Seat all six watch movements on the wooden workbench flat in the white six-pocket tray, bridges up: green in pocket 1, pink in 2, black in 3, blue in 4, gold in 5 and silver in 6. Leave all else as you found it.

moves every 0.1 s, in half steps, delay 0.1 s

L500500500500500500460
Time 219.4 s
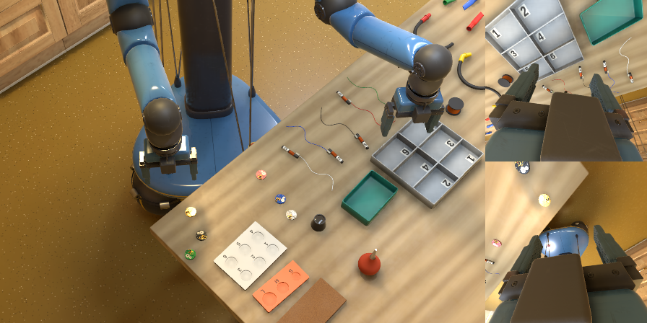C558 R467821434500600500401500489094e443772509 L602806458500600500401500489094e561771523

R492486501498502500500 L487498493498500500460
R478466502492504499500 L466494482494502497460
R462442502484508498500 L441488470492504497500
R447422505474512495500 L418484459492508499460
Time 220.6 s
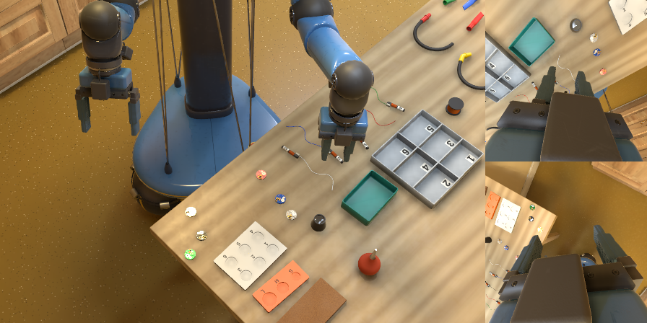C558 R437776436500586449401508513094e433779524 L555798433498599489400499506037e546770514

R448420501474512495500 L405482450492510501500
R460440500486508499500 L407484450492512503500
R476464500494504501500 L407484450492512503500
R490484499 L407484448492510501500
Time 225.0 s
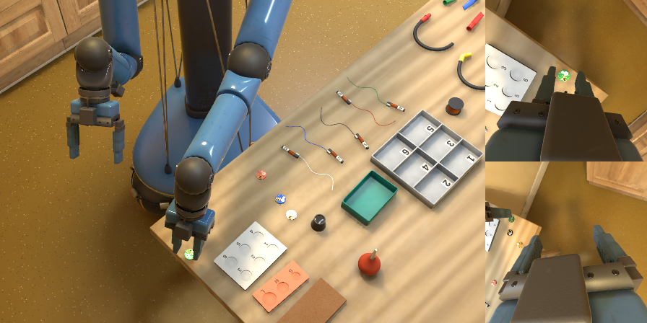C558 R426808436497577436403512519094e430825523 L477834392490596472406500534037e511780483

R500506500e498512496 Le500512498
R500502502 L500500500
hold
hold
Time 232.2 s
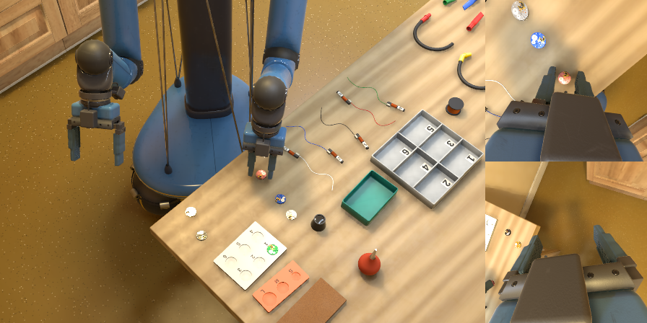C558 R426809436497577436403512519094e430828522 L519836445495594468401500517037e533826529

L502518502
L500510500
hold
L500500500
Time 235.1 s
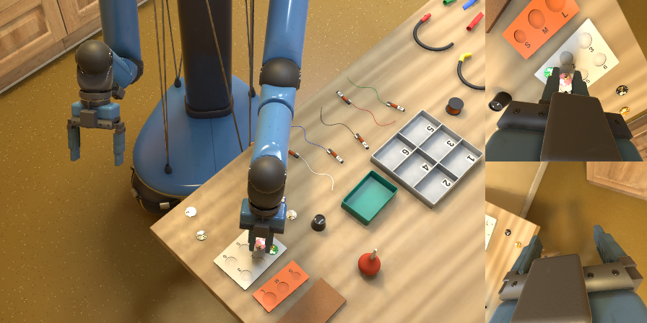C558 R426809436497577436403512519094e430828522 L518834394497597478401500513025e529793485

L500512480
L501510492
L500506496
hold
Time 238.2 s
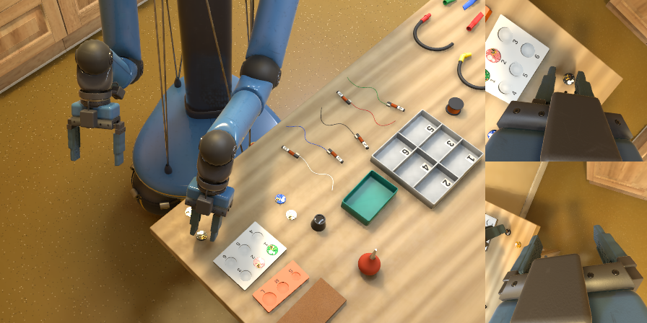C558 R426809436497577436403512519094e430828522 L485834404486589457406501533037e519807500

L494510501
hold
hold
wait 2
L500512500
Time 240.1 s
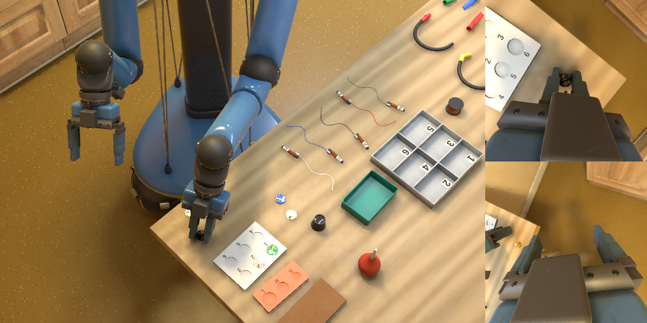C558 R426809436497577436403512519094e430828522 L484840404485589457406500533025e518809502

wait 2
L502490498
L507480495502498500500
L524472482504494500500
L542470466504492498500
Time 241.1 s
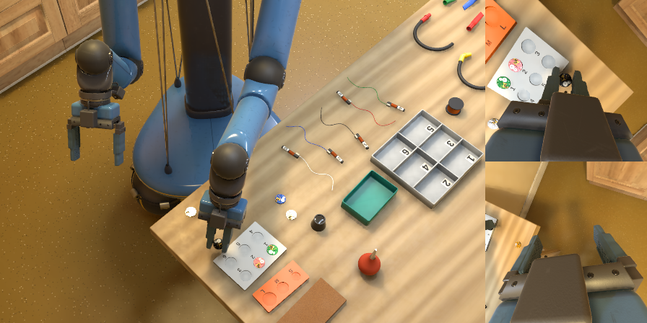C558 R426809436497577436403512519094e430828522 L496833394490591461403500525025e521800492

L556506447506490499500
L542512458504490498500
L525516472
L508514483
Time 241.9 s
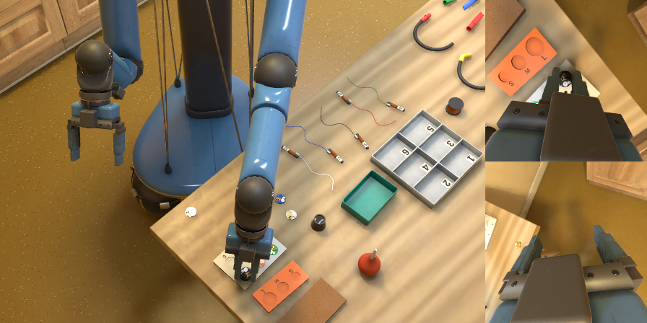C558 R426809436497577436403512519094e430828522 L510837380494593464401500516025e526783479

hold
L500504500
L500506500
L498504498
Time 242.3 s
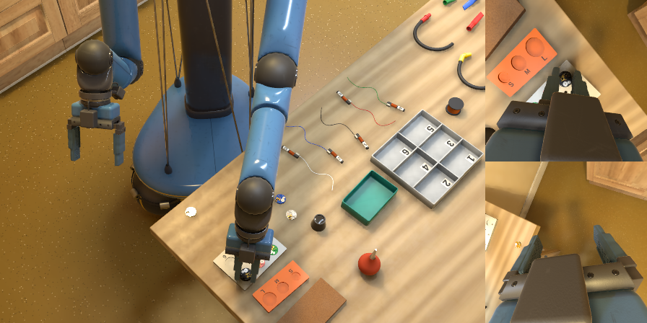C558 R426809436497577436403512519094e430828522 L510837379494593464401500516025e526783479

L498504498
hold
L500500498500500500510
L500500498500500500507
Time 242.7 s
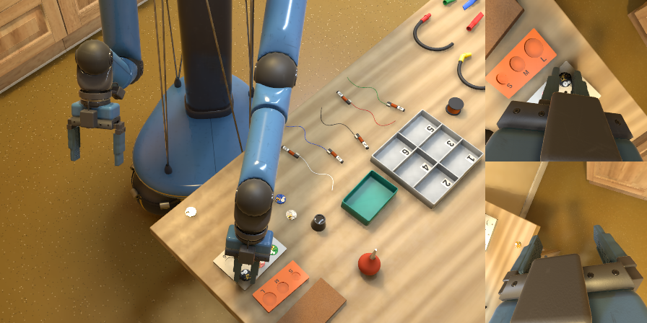C558 R426809436497577436403512519094e430828522 L510838379494593464401500516025e526782479

L500500500
hold
hold
hold
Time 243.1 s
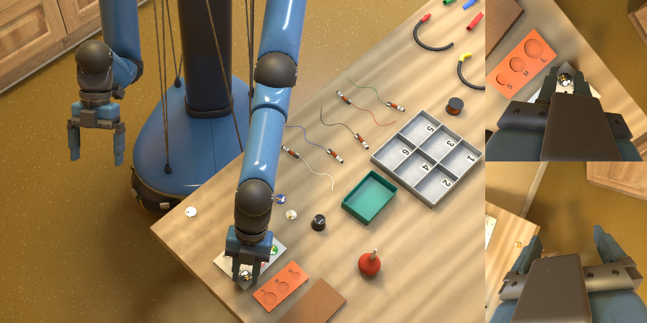C558 R426809436497577436403512519094e430828522 L510838379494593464401500516032e526782479

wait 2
L503490506500500500505
L507482515502498500500
L516478538504496498500
L526480563506496499500
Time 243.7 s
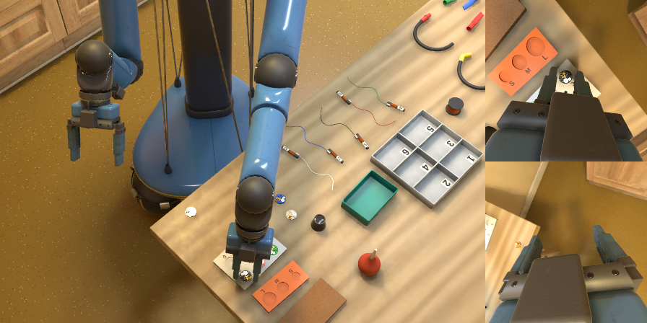C558 R426809436497577436403512519094e430828522 L510836380494593465401500515037e526784480

L534486582506496499500
L539492592508496499500
L540498597508494499500
L540500597508494499500
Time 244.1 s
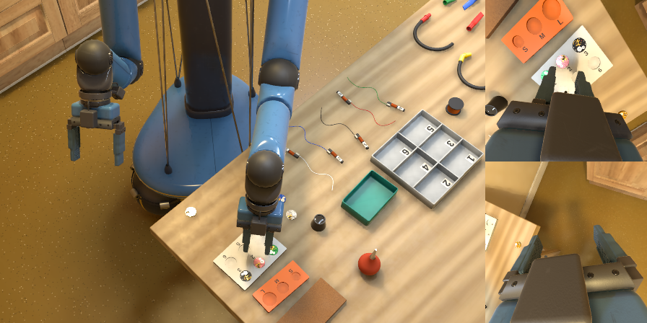C558 R426809436497577436403512519094e430828522 L517833397496595469401500512037e529801491

L540502599510494499500
L540504597510494499500
L534508584508496499500
L527512567508496499500
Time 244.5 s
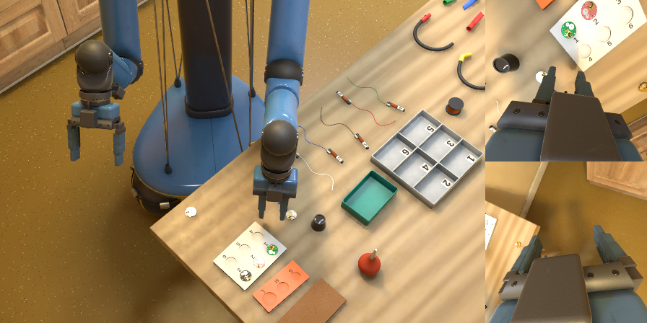C558 R426809436497577436403512519094e430828522 L526833418498597474400500508037e534813504

L518516542
L510516521
L505510509
hold
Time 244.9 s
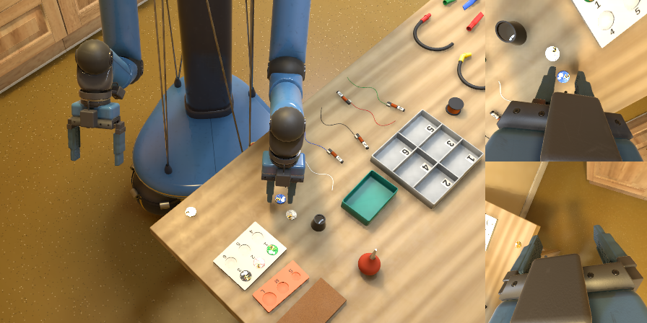C558 R426809436497577436403512519094e430828522 L530836428499597477400500506037e535818511

L500500500
hold
L500502500
L500512500
L502520500
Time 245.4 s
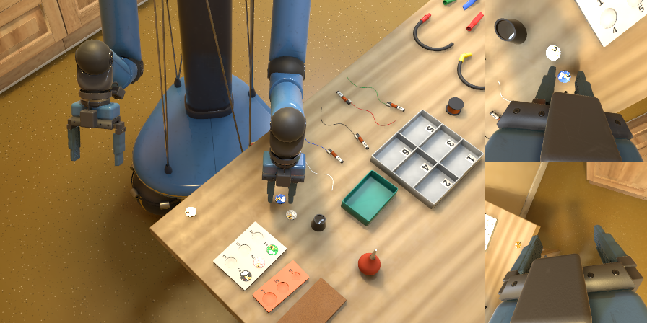C558 R426809436497577436403512519094e430828522 L531837429499597477400500506037e535818512

L502518500
L500508500
L500502500
L500500500500500500485
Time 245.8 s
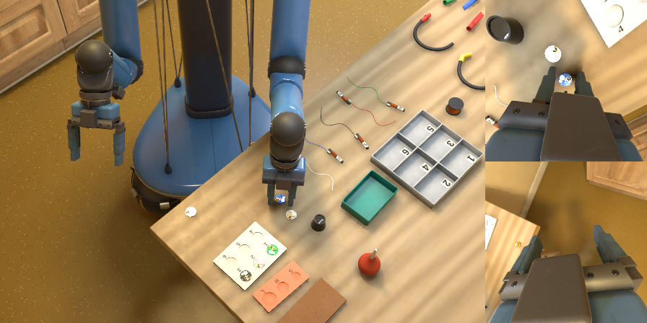C558 R426809436497577436403512519094e430828522 L531840429499597478400500506037e536819513

hold
hold
hold
hold
hold
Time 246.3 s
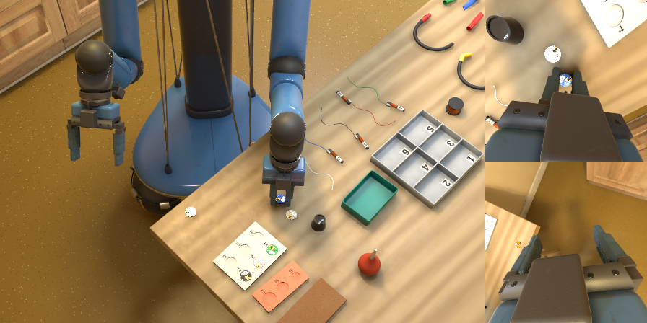C558 R426809436497577436403512519094e430828522 L531840429499597478400500506025e536819513

hold
L500498500500500500495
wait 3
L498488500
L495476493502502500500
L485468472504504500500
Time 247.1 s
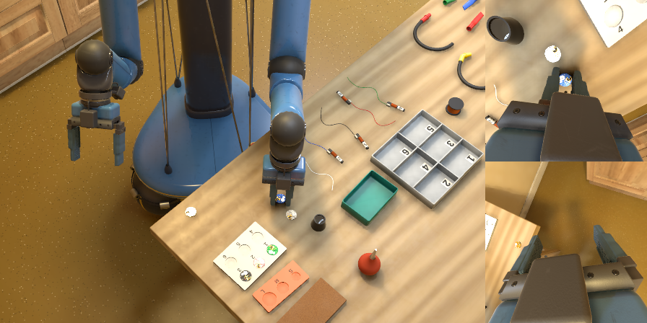C558 R426809436497577436403512519094e430828522 L531839429499597478400500506025e536819513

L471468451506504499500
L457478429508506499500
L450492417510508499500
L457504425508506499500
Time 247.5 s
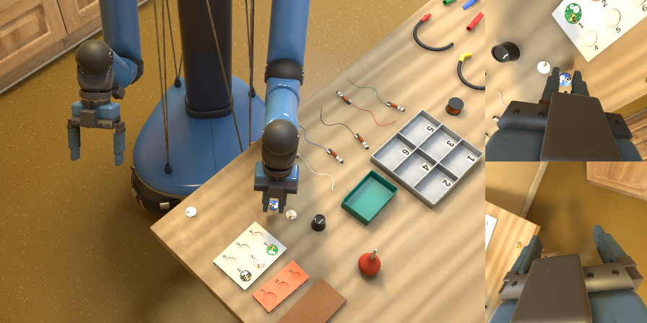C558 R426809436497577436403512519094e430828522 L525833418499598482400500509025e533810500

L468512440504506500500
L480516460502504500500
L490516479
L497512492
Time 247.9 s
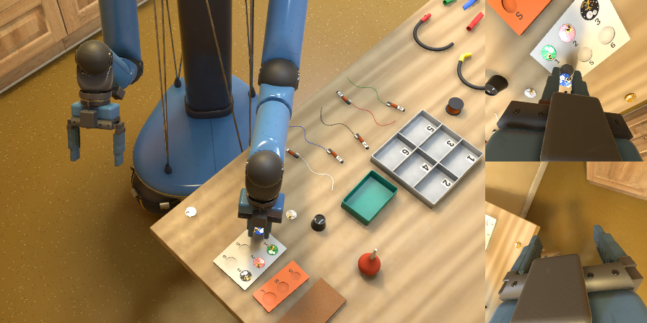C558 R426809436497577436403512519094e430828522 L517836405499599488401500514025e529797488

L500506496
hold
hold
L500500500
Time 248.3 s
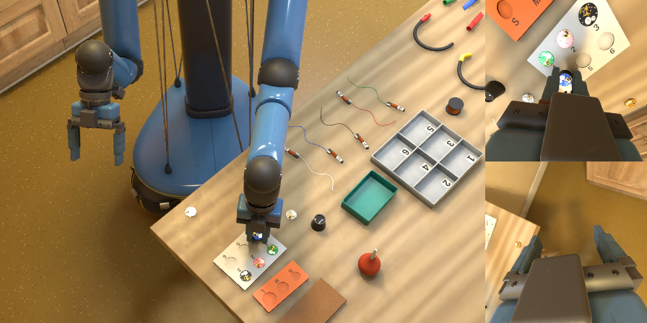C558 R426809436497577436403512519094e430828522 L517837403499599488401500514025e528797488

hold
L500500500
L500504500
L500508498
L500508498
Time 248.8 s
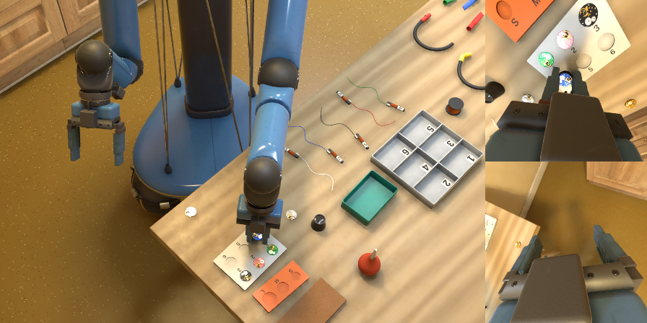C558 R426809436497577436403512519094e430828522 L517838403499599488401500514025e528797488

L500504498
hold
L498502498500500500510
L498502498500500500507
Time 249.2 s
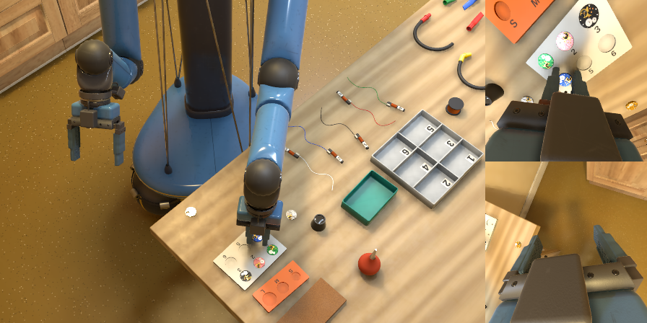C558 R426809436497577436403512519094e430828522 L517839403499599488401500514025e528796488

L500502500
hold
hold
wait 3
L496490504500502500505
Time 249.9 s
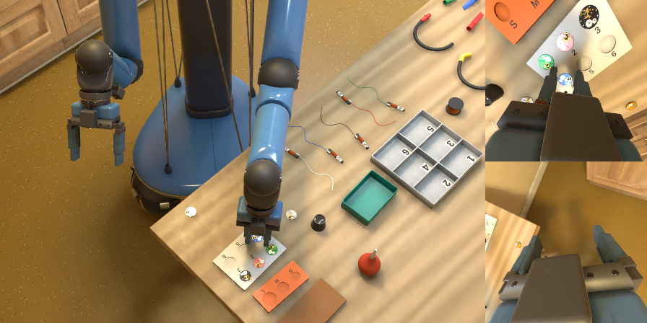C558 R426809436497577436403512519094e430828522 L517839403499599488401500514031e528796488

L487480507500504500500
L462474516498508500500
L437474528498512502500
L418482536498516502500
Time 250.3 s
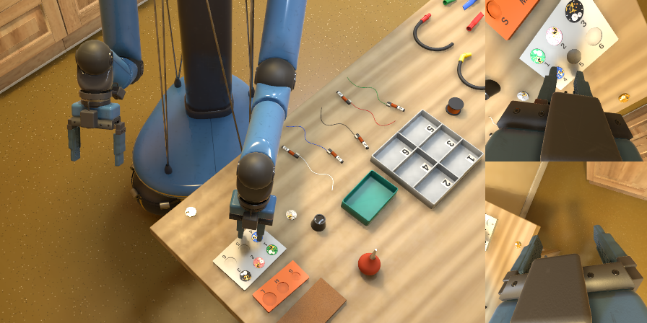C558 R426809436497577436403512519094e430828522 L511835405498599487402500518036e527797489

L405492543496520500500
L401498544496520500500
L403502542498520502500
L416506538498518502500
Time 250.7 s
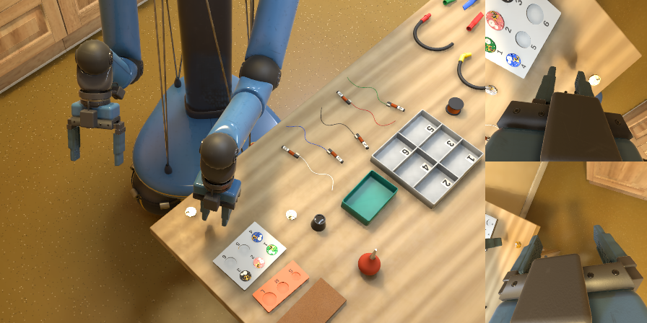C558 R426809436497577436403512519094e430828522 L490833414495599485405501532036e518801494

L432512531498514502500
L458516520
L479514510
L492510503500502500500
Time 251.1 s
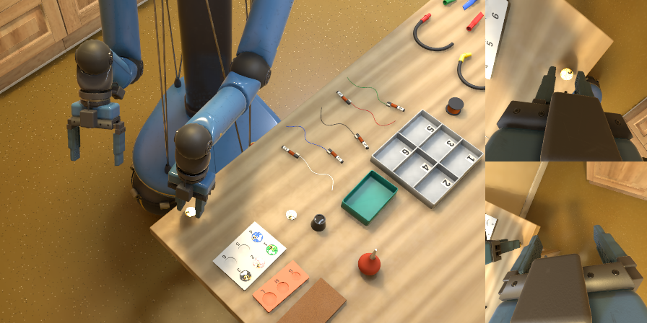C558 R426809436497577436403512519094e430828522 L477836420493598484408500540036e512804499

hold
hold
hold
L502510500
L502522498
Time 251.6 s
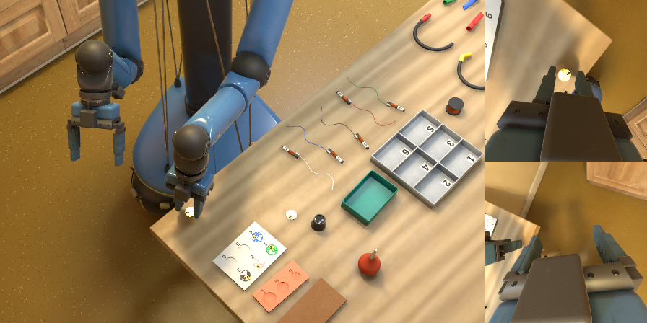C558 R426809436497577436403512519094e430828522 L477837420493598484409500541036e512804499

L502518498
L500508500
hold
hold
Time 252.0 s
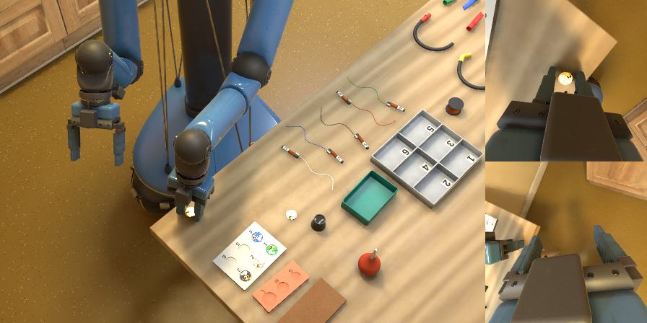C558 R426809436497577436403512519094e430828522 L477840420493598484409500541036e512805500

L500500500500500500485
hold
hold
hold
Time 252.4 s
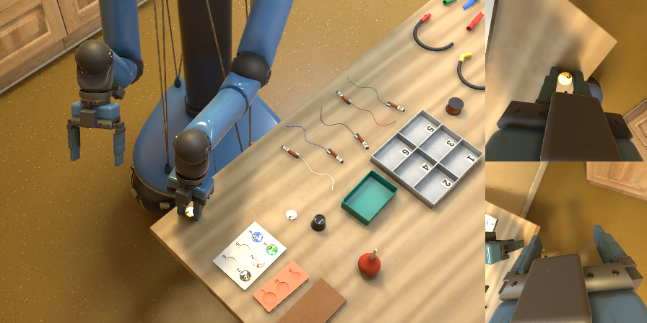C558 R426809436497577436403512519094e430828522 L477841420493598484409500541025e512805500

hold
hold
L504488498500498500495
L509476495502496500500
L528468483504492500500
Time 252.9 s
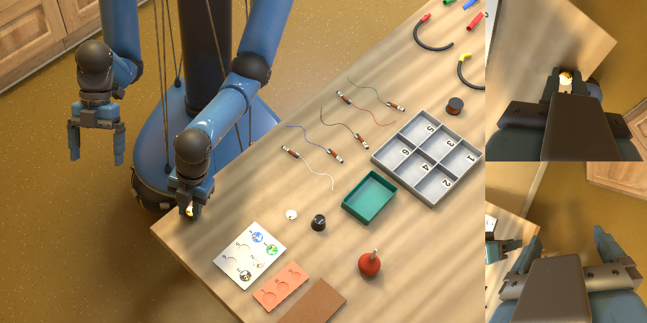C558 R426809436497577436403512519094e430828522 L478839420493598484408500540025e512804500

L549470469504490498500
L569476455506486499500
L582486448506484497500
L586494442506484497500
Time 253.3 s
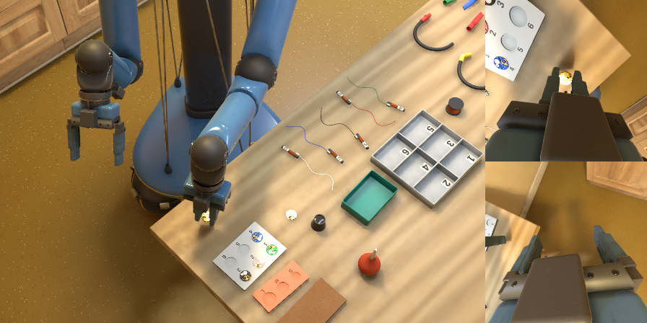C558 R426809436497577436403512519094e430828522 L490833412495599488405499531025e515799493

L582502442506484499500
L570508449506484499500
L553514457504488498500
L531516471500492498500
